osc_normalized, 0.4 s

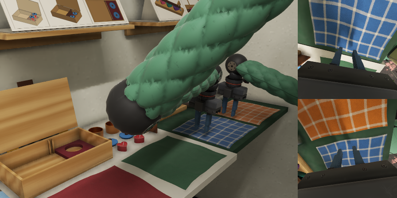R 654 -182 45, 10 2 -99, -98 -20 -10, 32. L 614 24 44, 10 2 -99, -97 -20 -10, 31. Camera -91 787 475, 77 -57 -30, -60 -80 -2

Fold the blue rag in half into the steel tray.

[0.010, 0.001, -0.177, -0.027, 0.124, 0.000, 0.42, 0.007, 0.000, -0.168, -0.024, 0.129, -0.001, 0.43]
